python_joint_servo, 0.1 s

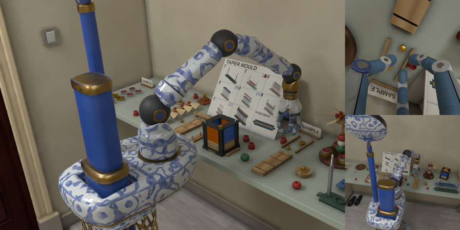R joints 18 49 -3 77 3 53 -107, 588 -187 91, 0 0 -100, 7 100 0, 23, tips 0 -20 146, 17 9 147, -17 10 147. Torso joints 533. Base. Camera -680 -1077 891, 55 72 -42, 77 -63 -8
arm.servo_j([0.307, 0.858, -0.052, 1.351, 0.045, 0.932, -1.865])
arm.gripper.move(0.023)
arm.move_thumb(0.000, -0.020, 0.146)
arm.move_index(0.017, 0.009, 0.147)
arm.move_middle(-0.017, 0.010, 0.147)
torso.move(0.533)
base.move(0.000, 0.000, 0.000)

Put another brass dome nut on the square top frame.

arm.servo_j([0.314, 0.906, -0.043, 1.359, 0.046, 0.872, -1.870])
arm.move_thumb(0.000, -0.020, 0.147)
arm.move_index(0.018, 0.010, 0.147)
